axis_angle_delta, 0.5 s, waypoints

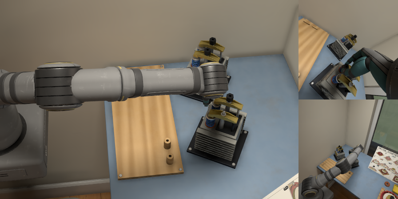R 594 15 166, 0 0 -100, 40 92 0, 5, tips 13 28 104, 14 52 105, 5 38 52. Base. Camera 355 -720 1071, 8 64 -77, 99 -12 0

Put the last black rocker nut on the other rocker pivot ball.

position: 3.4 -3.8 1.9; rotation: 0.02 -0.06 -1.00 6.1; gripper: 0.0; thumb: 0.1 1.0 -0.2; index: 0.1 -1.0 -0.3; middle: 0.0 0.0 0.0
